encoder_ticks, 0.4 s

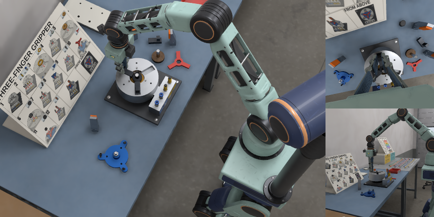R joints 20 43 21 89 -18 51 7, 578 -52 127, -1 0 -100, 1 -100 0, 13. Torso joints 409. Base. Camera 49 682 1849, 17 -35 -92, -89 -47 1
2272,2542,2285,3062,1840,2630,2129,13,409,0,0,2048

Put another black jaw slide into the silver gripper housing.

2271,2547,2283,3062,1839,2625,2129,0,409,0,0,2048
